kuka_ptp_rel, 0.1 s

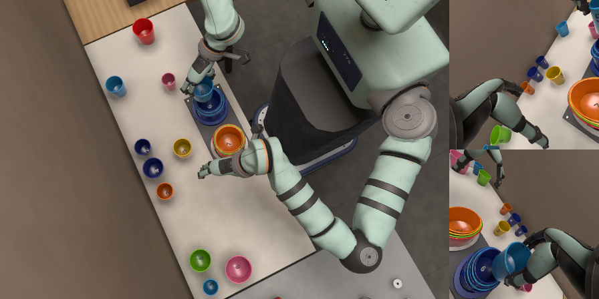R joints 117 69 -98 134 -138 74 -113, 449 -112 179, 0 -1 -100, 97 24 0, 59, tips 13 1 105, 18 73 105, 3 73 105. L joints 73 59 -51 123 85 -97 88, 501 120 158, 1 0 -100, -95 31 -1, 81, tips 12 12 103, 18 -90 104, 3 -91 104. Torso joints 200. Base. Camera 546 259 1050, -9 -20 -98, -90 44 -1

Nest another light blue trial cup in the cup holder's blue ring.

R: PTP_REL {A1 -0.38, A2 0.04, A3 0.21, A4 0.43, A5 -0.44, A6 -0.76, A7 0.11}
R: GRIP(44.5)
L: PTP_REL {A1 -2.00, A2 2.70, A3 1.27, A4 -0.94, A5 -0.22, A6 2.24, A7 -2.59}
